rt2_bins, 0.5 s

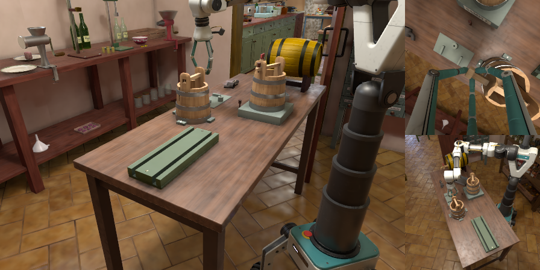R 390 -570 188, -10 -9 -99, 72 68 -13, 18, tips 0 -18 199, 12 6 199, -13 6 199. Base. Camera 749 685 517, -24 -86 -45, -96 26 0

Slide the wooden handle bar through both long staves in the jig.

0 137 137 128 128 128 128 251 128 128 128 128 128 128 128 128 128 128 128 128
